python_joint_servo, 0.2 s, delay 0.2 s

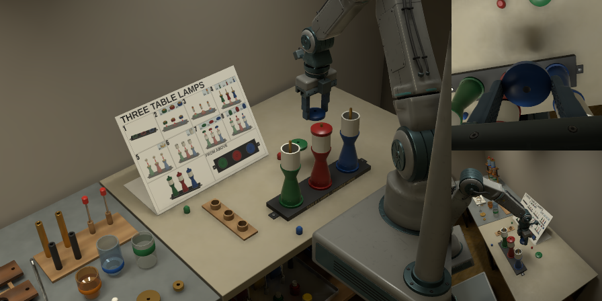R joints 29 33 14 109 -11 39 -5, 522 -152 985, 1 1 -100, -8 -100 -1, 58. Torso joints 606. Base. Camera -512 909 1899, 67 -48 -57, -62 -78 -7
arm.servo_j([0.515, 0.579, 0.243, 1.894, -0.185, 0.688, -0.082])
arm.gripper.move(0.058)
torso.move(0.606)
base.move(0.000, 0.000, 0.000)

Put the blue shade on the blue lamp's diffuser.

arm.servo_j([0.698, 0.469, 0.293, 1.929, -0.174, 0.772, -0.298])
arm.gripper.move(0.048)
